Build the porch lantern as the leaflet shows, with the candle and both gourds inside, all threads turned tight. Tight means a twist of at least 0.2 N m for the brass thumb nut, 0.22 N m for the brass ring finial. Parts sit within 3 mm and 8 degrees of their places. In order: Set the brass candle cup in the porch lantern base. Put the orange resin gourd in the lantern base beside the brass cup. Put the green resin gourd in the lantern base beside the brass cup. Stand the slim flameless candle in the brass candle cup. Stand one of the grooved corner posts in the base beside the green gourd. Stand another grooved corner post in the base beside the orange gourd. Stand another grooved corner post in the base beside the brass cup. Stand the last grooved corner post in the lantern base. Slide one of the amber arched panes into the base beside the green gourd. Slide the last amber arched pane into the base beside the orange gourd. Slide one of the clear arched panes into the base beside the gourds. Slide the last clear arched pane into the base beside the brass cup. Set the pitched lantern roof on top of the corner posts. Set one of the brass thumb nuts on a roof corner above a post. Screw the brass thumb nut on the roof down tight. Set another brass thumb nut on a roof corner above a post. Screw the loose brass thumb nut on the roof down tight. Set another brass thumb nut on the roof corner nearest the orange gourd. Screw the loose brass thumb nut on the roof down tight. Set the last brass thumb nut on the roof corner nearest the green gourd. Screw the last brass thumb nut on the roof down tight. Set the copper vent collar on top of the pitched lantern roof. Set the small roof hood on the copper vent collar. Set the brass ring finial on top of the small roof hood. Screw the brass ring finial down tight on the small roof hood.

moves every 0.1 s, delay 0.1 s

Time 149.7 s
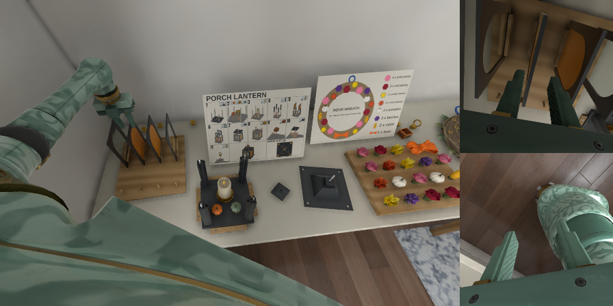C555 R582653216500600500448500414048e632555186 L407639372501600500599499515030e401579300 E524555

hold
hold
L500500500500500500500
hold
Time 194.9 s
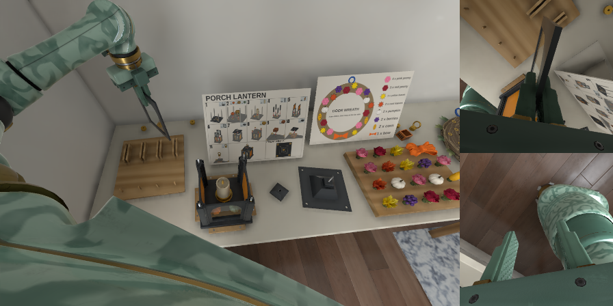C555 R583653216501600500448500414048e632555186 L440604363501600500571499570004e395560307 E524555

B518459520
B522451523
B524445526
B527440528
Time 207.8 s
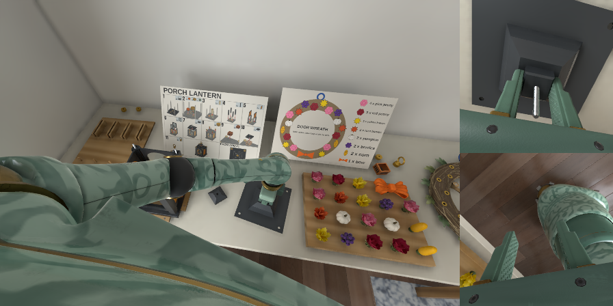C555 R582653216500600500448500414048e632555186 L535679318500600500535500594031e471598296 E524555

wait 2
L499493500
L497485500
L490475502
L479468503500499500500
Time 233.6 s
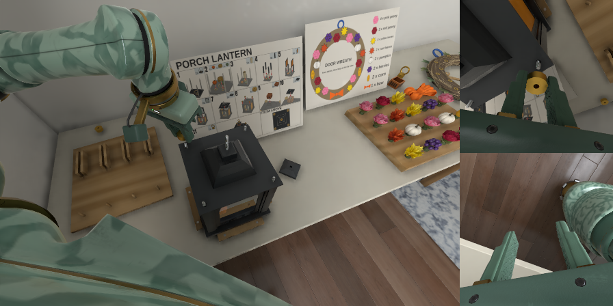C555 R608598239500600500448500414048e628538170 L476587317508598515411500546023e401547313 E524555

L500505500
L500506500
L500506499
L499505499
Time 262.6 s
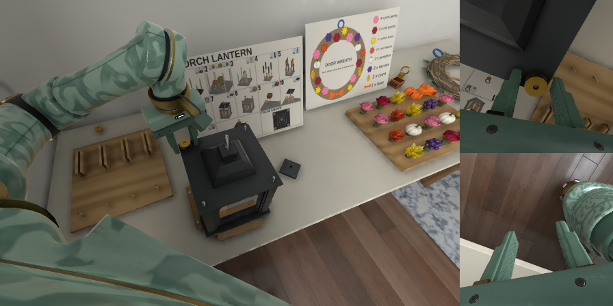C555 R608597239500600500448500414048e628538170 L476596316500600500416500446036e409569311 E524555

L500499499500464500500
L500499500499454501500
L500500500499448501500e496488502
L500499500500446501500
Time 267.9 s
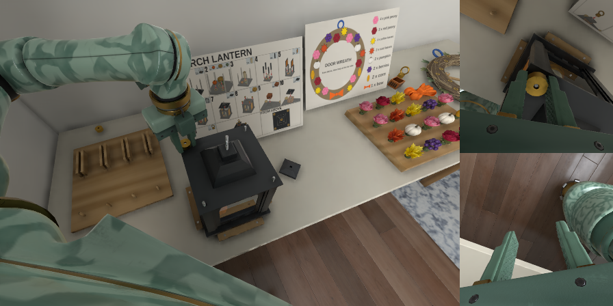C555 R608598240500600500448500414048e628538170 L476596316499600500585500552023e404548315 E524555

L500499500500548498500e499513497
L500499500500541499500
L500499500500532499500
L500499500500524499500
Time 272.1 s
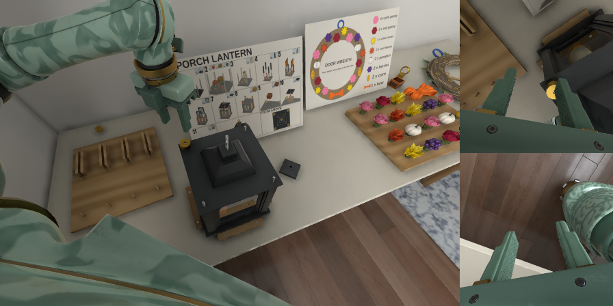C555 R608598239500600500448500414048e628538170 L470587326500600502591500458048e401548313 E524555

L493498513501480500500
L493498512501481500500
L493498512501481500500
L494498513501481500500
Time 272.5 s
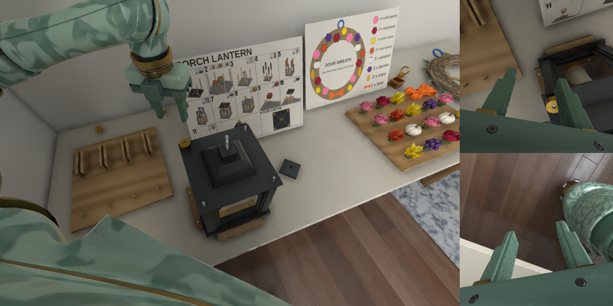C555 R608598239500600500448500414048e628538170 L468587331500600503598501481048e399546312 E524555

L493498513501481499500
L493498513501481499500
L493498513501481500500
L493498513501481500500
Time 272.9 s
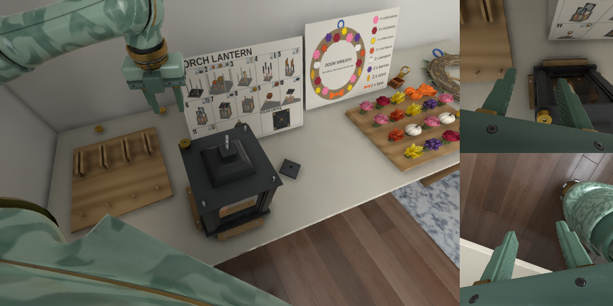C555 R608598239500600500448500414048e628538170 L465586336500600504600499509048e398545311 E524555

L493498513501481499500
L493498512501481499500
L493498512501481499500
L493498513501481499500
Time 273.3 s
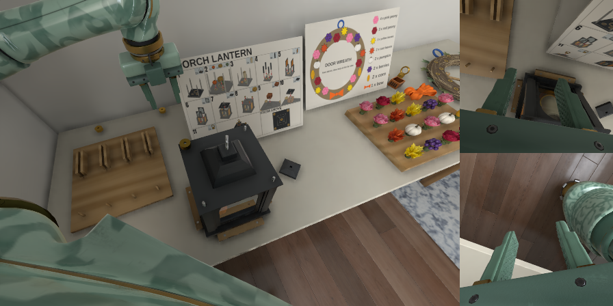C555 R608598239500600500448500414048e628538170 L462585342500600505592498540048e397544311 E524555

L493498513501481499500
L493498513501481499500
L493498513501481499500
L493498513501481499500
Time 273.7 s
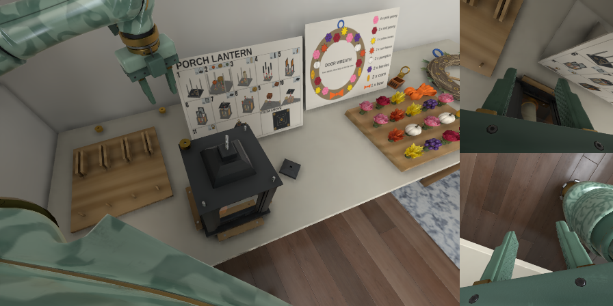C555 R608598239500600500448500414048e628538170 L459584348500600506577496564048e397543310 E524555

L494498512501481499500
L493498512502481499500
L493498513502481499500
L493499513501481499500
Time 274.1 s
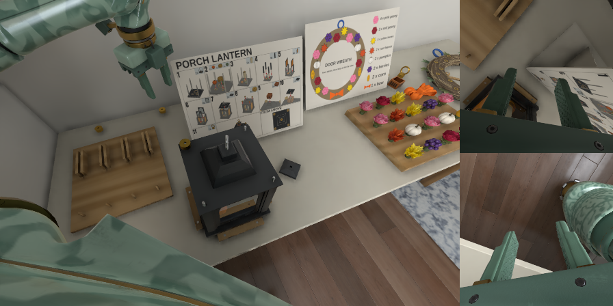C555 R608598239500600500448500414048e628538170 L456584353500600508556493582048e397542310 E524555

L494499513501481499500
L493500512501481498500
L493501512501481498500
L492503513501481498500
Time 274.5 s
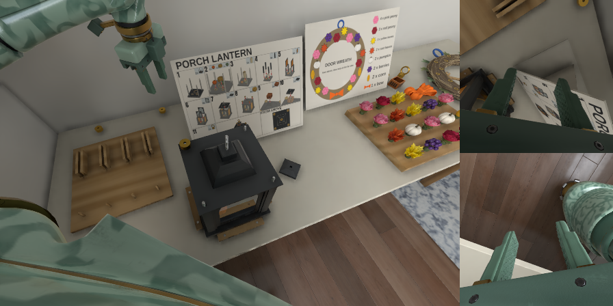C555 R608598239500600500448500414048e628538170 L453584358500600509531491595048e397542311 E524555

L493504513501481499500
L493505513501481499500
L494505513501481498500
L493505512501481498500
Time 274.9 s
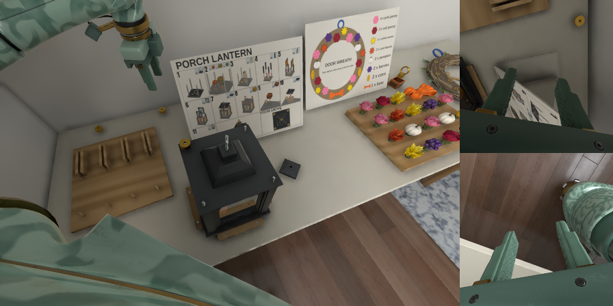C555 R608598239500600500448500414048e628538170 L451585363499599510507490599048e397542311 E524555

L493505512501481498500
L493505512501481498500
L494505513502481498500
L493504513502481498500
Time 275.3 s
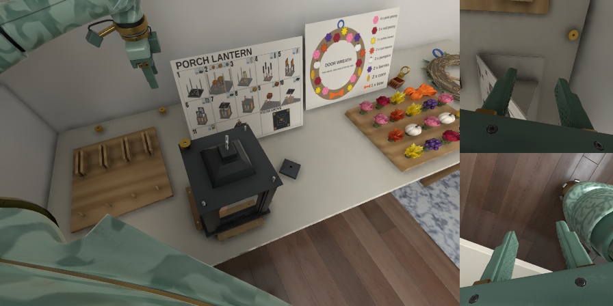C555 R608598239500600500448500414048e628538170 L448588369500599511475489596048e398542312 E524555

L493504513501481498500
L493505513501481498500
L493505512501481498500
L493505512501481497500
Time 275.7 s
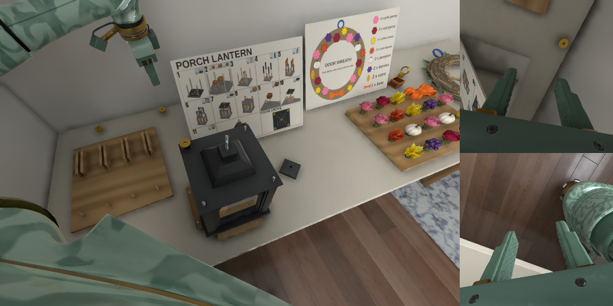C555 R608598239500600500448500414048e628538170 L445590375499599513450489586048e400543313 E524555

L493505513501481497500
L493507513501481498500
L493509513502481498500
L493514512502481498500
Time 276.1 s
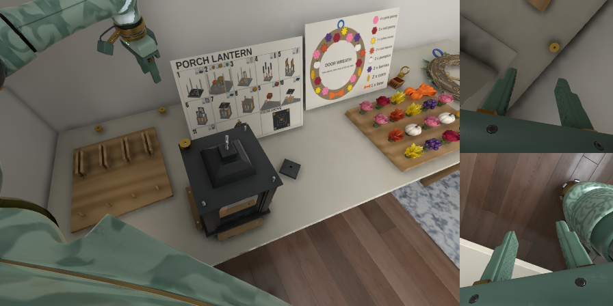C555 R608598239500600500448500414048e628538170 L442593381499599514427490568048e401544314 E524555

L493519512501481497500
L493525512501482497500
L493530513501481497500
L493534512502481497500
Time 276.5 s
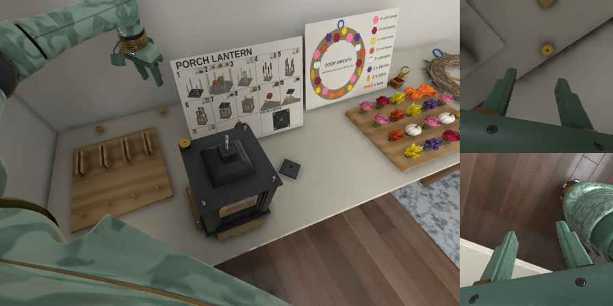C555 R608598239500600500448500414048e628538170 L440600385500599515413492548048e403547315 E524555

L493537512502481497500
L492539512502481497500
L493539513501481497500
L494536512501483497500
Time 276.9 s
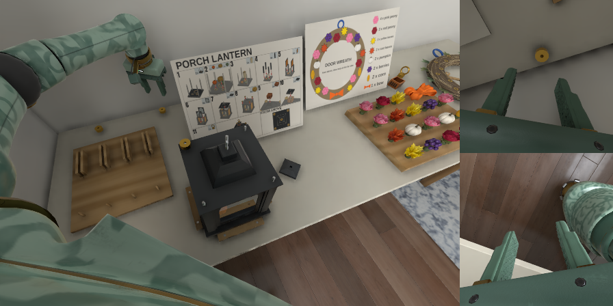C555 R608598239500600500448500414048e628538170 L436618391499599516402496519048e408553316 E524555

L494533510502484498500
L495525508502488498500
L497517505501492499500
L499508503501496499500
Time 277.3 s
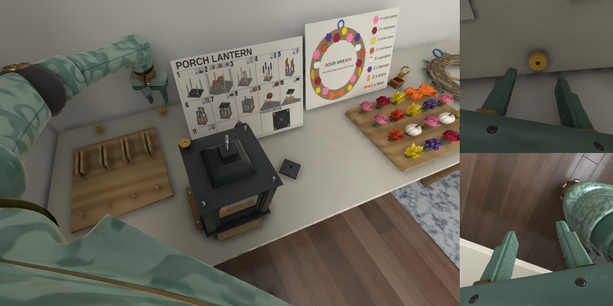C555 R608598239500600500448500414048e628538170 L434630395499599517400499500048e415559318 E524555

hold
hold
hold
hold
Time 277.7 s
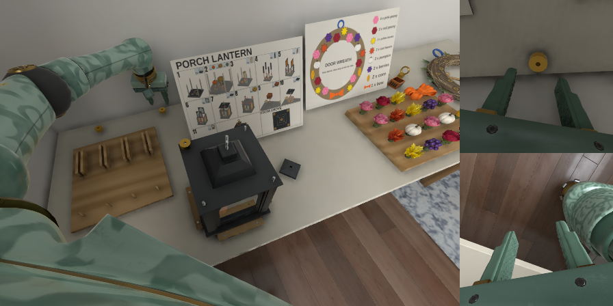C555 R608598239500600500448500414048e628538170 L434632396500598518400500496048e416560319 E524555

L500505499500499501500
L500511499
L500518499500498500500
L500521499500498500500
L500520498500498500500
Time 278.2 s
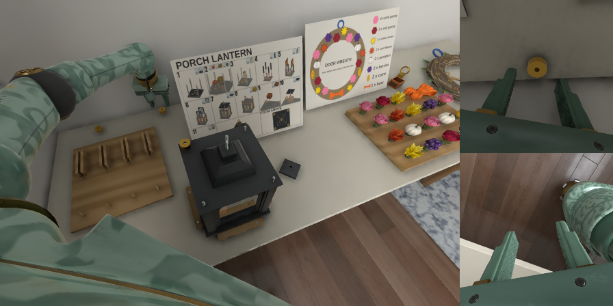C555 R608598239500600500448500414048e628538170 L434636396499598517400500494048e418562319 E524555

L500514499
L499507499
hold
hold
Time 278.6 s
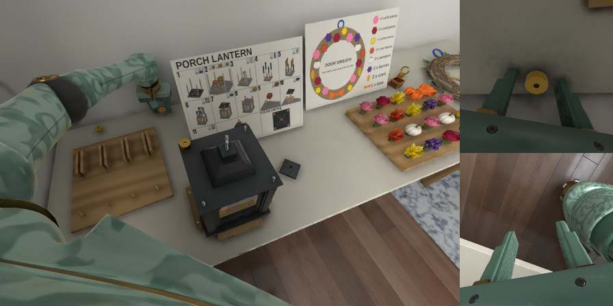C555 R608598239500600500448500414048e628538170 L434642395498598517400500492048e421565319 E524555

L500499500500500500464
hold
hold
hold
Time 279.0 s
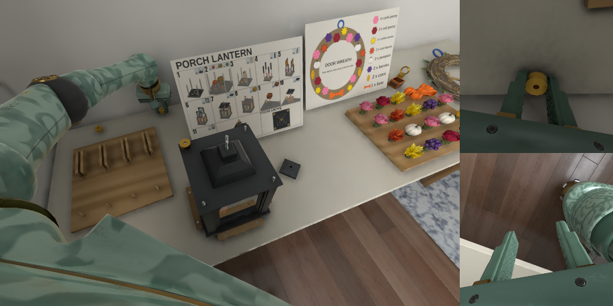C555 R608598239500600500448500414048e628538170 L434643395498598517400500492024e421565319 E524555

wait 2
L500493500
L501484500
L502471498e484483500
L504461496
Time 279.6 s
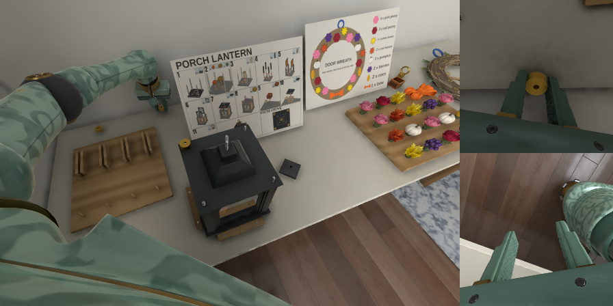C555 R608598239500600500448500414048e628538170 L434638395498598517400500492024e419564319 E524555

L506452494499501500500
L509447493
L510445492499502499500
L511445492
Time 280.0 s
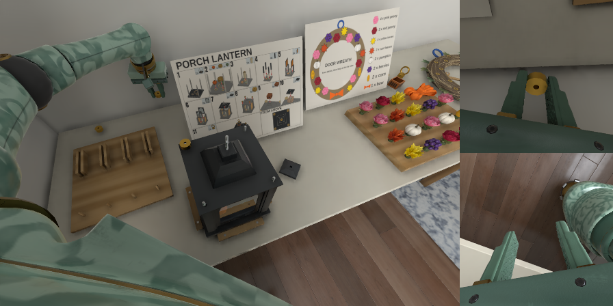C555 R608598239500600500448500414048e628538170 L437619393498598518400499494023e411555318 E524555

L511445491499501500500
L512445490499502500500
L513448489
L513451489499502500500
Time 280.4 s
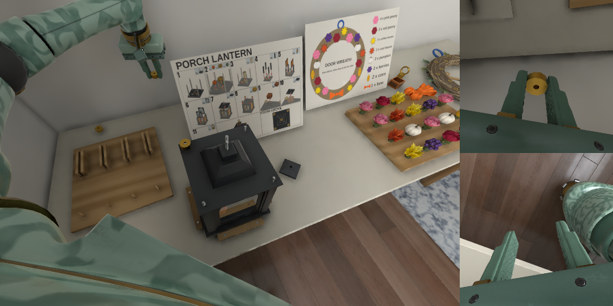C555 R608598239500600500448500414048e628538170 L442596389499598518400500496023e407546317 E524555

L512461490
L510471492500502500500
L510478493
L510480492499501500500
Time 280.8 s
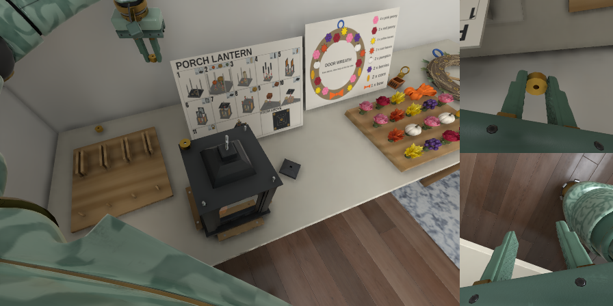C555 R608598239500600500448500414048e628538170 L446581385499598518400500499023e406540317 E524555

L516477486499502500500
L523473481500503500500
L526478478500504500500
L524487479499504500500
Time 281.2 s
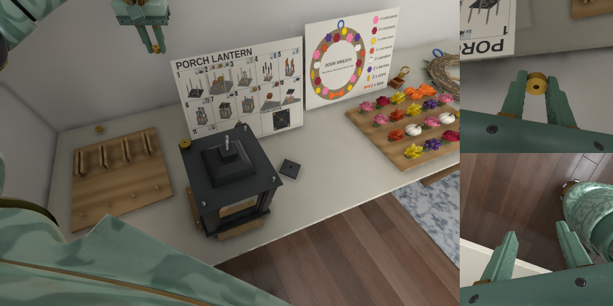C555 R608598239500600500448500414048e628538170 L454572379500598518400499502023e407536318 E524555

L519495483499503499500
L516498486499502499500
L520501483499503500500
L527502477500504500500
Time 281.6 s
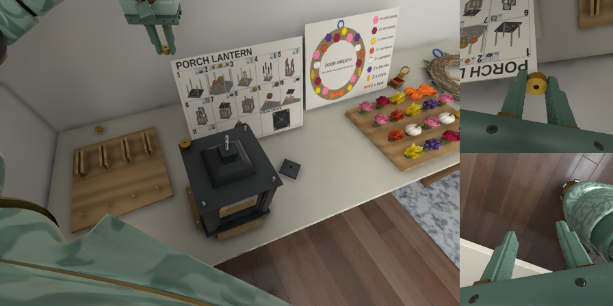C555 R608598239500600500448500414048e628538170 L462570372501599517400500506023e408534318 E524555

L535506470500505500500
L539509466500506500500
L541511465499506499500
L541513464499506499500
